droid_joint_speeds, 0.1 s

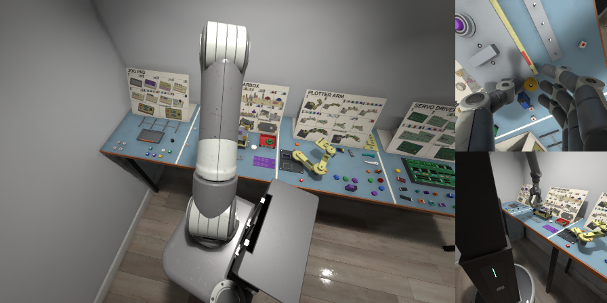R joints 73 38 12 106 -22 44 -138, 308 -465 116, 1 3 -100, 30 95 3, 28, tips 0 -27 176, 30 25 178, 0 25 178, -30 24 178. Torso joints 866. Base. Head -64 56. Camera -29 92 873, 25 -50 -83, -90 -44 0

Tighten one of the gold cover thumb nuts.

[0.13, 0.05, 0.19, -0.04, -0.25, 0.07, -0.82, 0.88, 0.000, 0.000, 0.000, 0.000, 0.000, 0.000, 0.000, -0.010, 0.000, 0.000, 0.000, 0.000, 0.000, 0.000, 0.000, 0.00, 0.00, 0.00]
